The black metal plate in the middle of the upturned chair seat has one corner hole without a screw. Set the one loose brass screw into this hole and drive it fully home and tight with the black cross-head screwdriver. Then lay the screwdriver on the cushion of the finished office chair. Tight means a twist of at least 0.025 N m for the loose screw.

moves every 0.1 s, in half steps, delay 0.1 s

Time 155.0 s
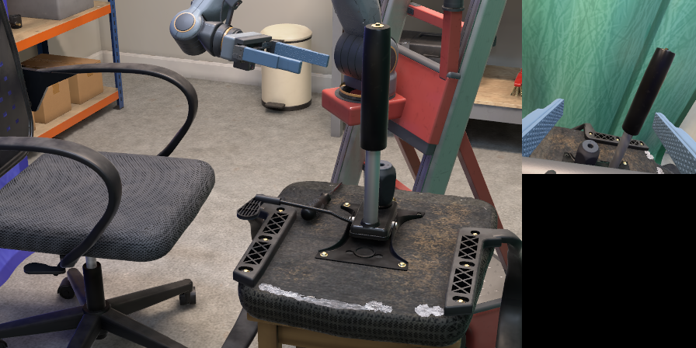C524 R526626663588511454456482412128e531557748

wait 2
R500502500e496496497
Re493490493
Re489484490
Re489480490
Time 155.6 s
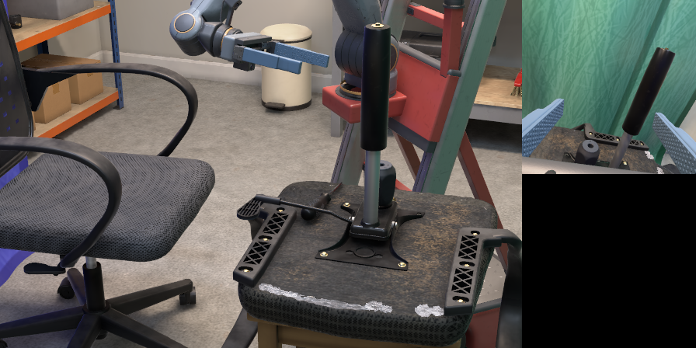C524 R526626663588511454456482412128e530555747

R498502500e486478488
Re484476485
Re484476485
Re486476488
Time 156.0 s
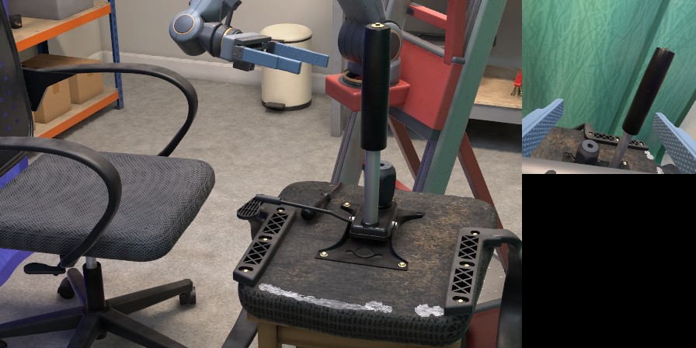C524 R525626663588511454456482412128e527550745

Re486476488
R500500500e486478488
Re488480488
R500500500e491484491
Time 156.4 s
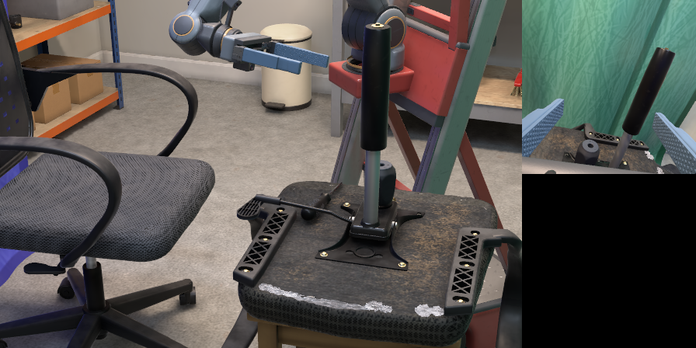C524 R525626663588511454456482412128e524546742

Re493488493
R500498500
Re498494498
hold
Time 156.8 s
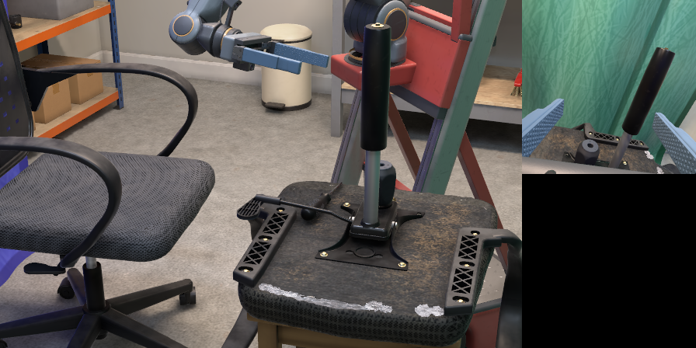C524 R525626663588511454456482412128e523544741

hold
hold
hold
R508508501501496506489
R516518502502488512478
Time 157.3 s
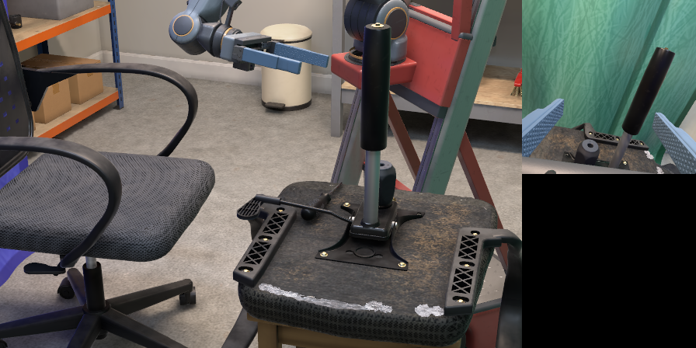C524 R525626663588511454456482412128e523544741

R528532504503480523500
R537546508503474533468
R549558510503464543500
R555568511502456551477
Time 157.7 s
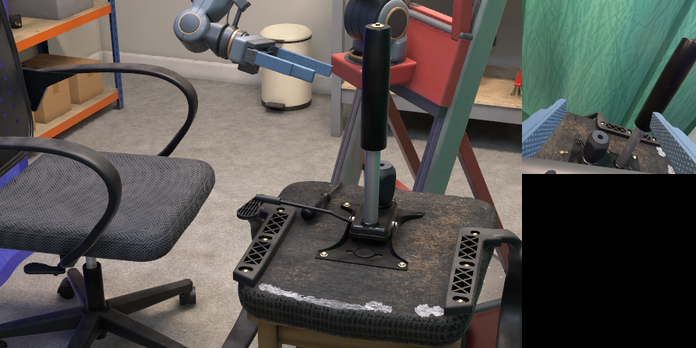C524 R532634665590529468474477406099e528543738

R557572511498450554500
R553572510494446554491
R549572510490444551500
R547568507486444550491
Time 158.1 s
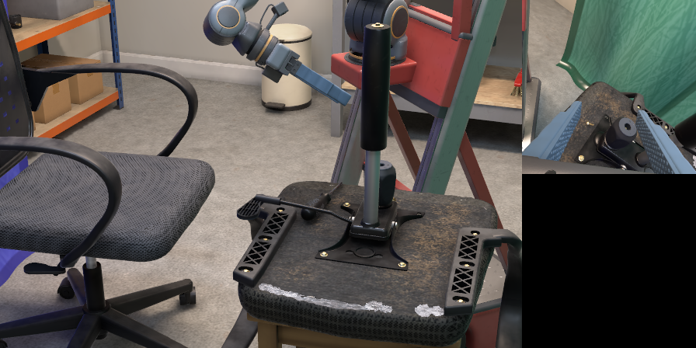C524 R544649667579561499520473406078e539540733

R547564507482442548500
R546562505479440543491
R544562503476440539500
R542558501476440537491
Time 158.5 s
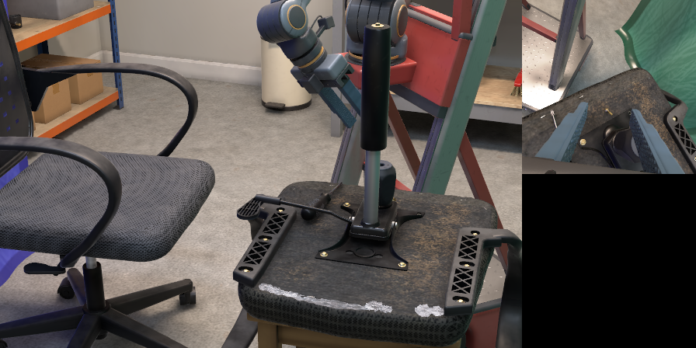C524 R553663669551584518565475429060e552538732

R541556498474438534500
R543556497471436532494
R541554496471436528500
R541552494472438526500
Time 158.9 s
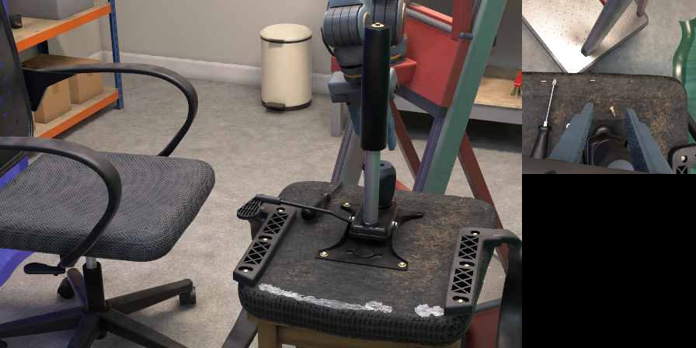C524 R562676668521596516594485470045e563535733

R535554493475446520500
R529554494477454517500
R519548495484466512500
R515542496489476508500
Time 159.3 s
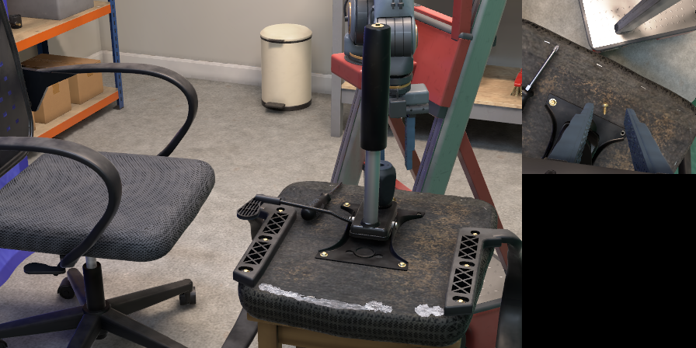C524 R568687667503600504600497509045e569536732

R506532499493488503500
R502522500
R498510500
R500504500500500500500
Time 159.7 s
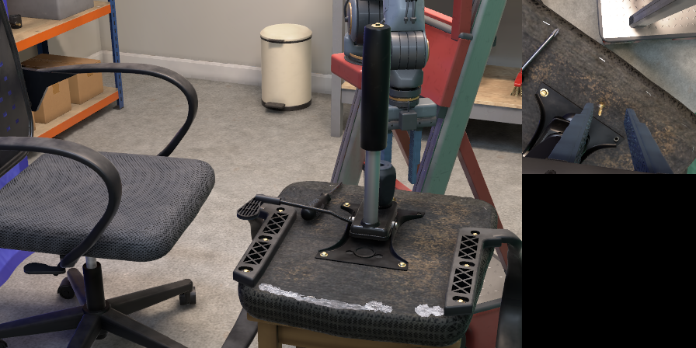C524 R570693667500600500598500518045e569537730

hold
hold
R498504502500502500477
R496508501
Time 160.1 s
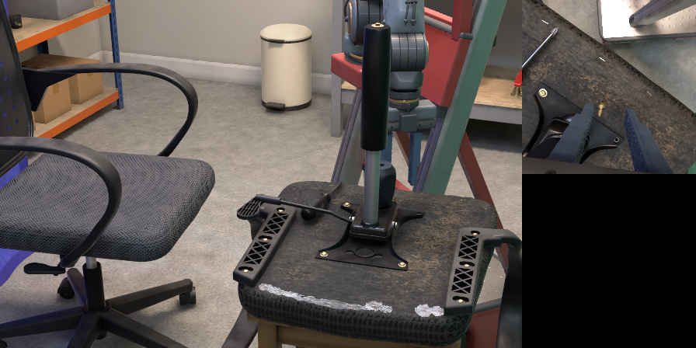C524 R570693667500600500598500518045e569537729

R492516501500502500500
R490522500500504500500
R490526502
R490526502500504500500
